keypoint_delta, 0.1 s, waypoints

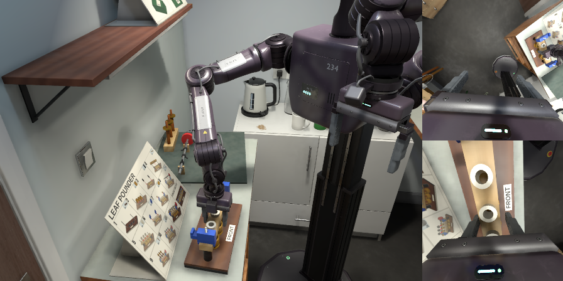R -18 829 828, 0 100 1, 96 0 -27, 57. L 274 356 526, 0 100 0, -62 0 78, 110. Base. Camera 930, -2 52 85, 100 4 0

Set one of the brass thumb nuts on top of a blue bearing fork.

R495478504500500499500500499 L501499502499501499499500499 B500500500
